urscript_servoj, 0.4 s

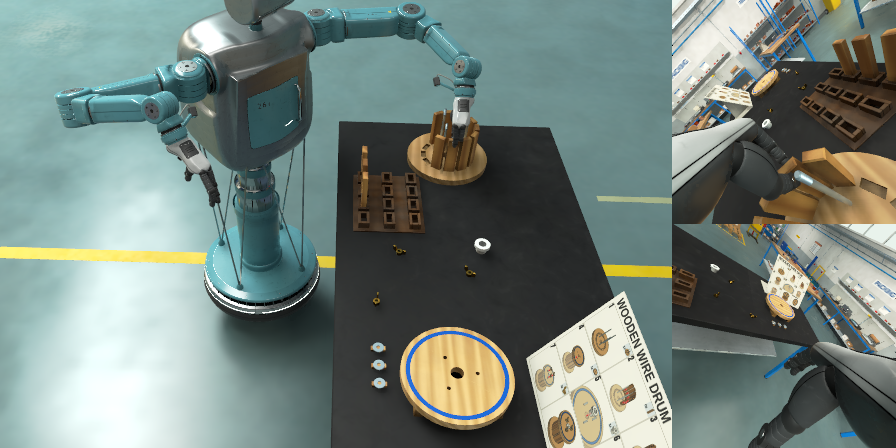R joints 93 107 -65 133 -92 72 -151, 358 -419 1103, 0 0 -100, 100 0 0, 96, tips 15 -12 123, 21 106 124, 4 106 125. L joints 101 61 -101 78 118 -51 -40, 572 354 984, 1 -2 -100, -69 73 -2, 3, tips 16 -34 124, 16 -58 126, 6 -45 63. Torso joints 305. Base. Camera 1451 -1032 2157, -51 51 -69, 69 72 2
servoj([1.6221, 1.8604, -1.1261, 2.3171, -1.6028, 1.2544, -2.6347]) # right
rq_move(0) # right
set_thumb([0.015, -0.012, 0.123]) # right
set_index([0.021, 0.106, 0.124]) # right
set_middle([0.004, 0.106, 0.125]) # right
servoj([1.7657, 1.0704, -1.7643, 1.3534, 2.0515, -0.8977, -0.7064]) # left
rq_move(248) # left
set_thumb([0.016, -0.034, 0.124]) # left
set_index([0.016, -0.058, 0.126]) # left
set_middle([0.006, -0.045, 0.063]) # left
set_torso([0.305])
set_base([0.000, 0.000, 0.0000])

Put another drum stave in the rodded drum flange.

servoj([1.7632, 1.0698, -1.7642, 1.3539, 2.0503, -0.8957, -0.7060]) # left
rq_move(233) # left
set_thumb([0.017, -0.030, 0.124]) # left
set_index([0.016, -0.062, 0.126]) # left
set_base([0.000, 0.000, 0.0001])
